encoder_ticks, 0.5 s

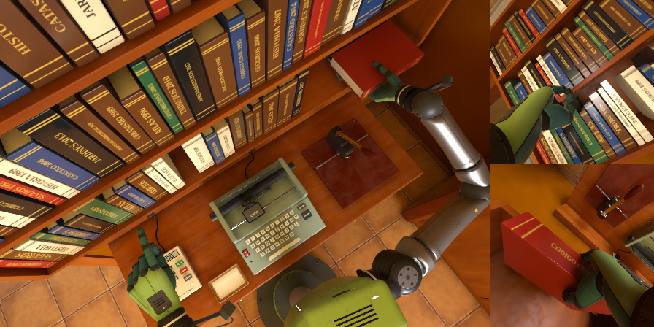R joints 111 85 -78 99 80 -70 -167, 563 -540 1341, 100 -2 3, 3 -8 -100, 41, tips 14 21 124, 21 78 126, 4 77 126, -12 76 122, -28 84 109. L joints 124 66 -56 123 62 -84 52, 430 268 1526, 81 -2 -58, -58 2 -81, 0, tips 33 -78 95, 29 -110 122, 5 -40 64, -10 -38 59, -22 -37 55. Camera 264 84 2252, 28 -13 -95, -56 -83 -6
3308,3019,1162,3177,2957,1253,151,41,14,21,124,21,78,126,4,77,126,-12,76,122,-28,84,109,3461,2795,1407,3450,2758,1097,2639,0,33,-78,95,29,-110,122,5,-40,64,-10,-38,59,-22,-37,55

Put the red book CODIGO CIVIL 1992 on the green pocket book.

3308,3020,1162,3180,2953,1255,151,54,14,13,124,21,85,126,4,84,126,-12,83,122,-28,91,108,3461,2795,1407,3449,2758,1097,2639,0,33,-78,94,29,-110,122,5,-40,64,-9,-38,58,-21,-37,55
